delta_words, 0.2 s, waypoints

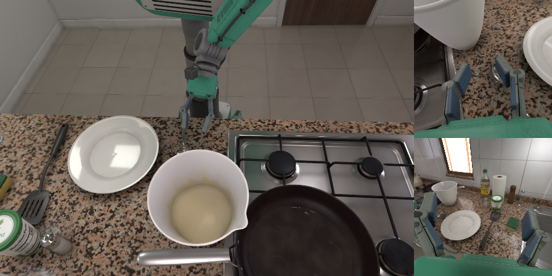R -580 299 655, 37 7 -93, -91 25 -34, 116. L -63 562 428, -22 51 -83, -97 -3 24, 40. Base. Camera 686, -5 82 57, 100 6 0

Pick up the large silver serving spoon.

R right 0 tipaway 0 L left 15 down 26 away 13 tipaway 4 ccw 8 tipright 1
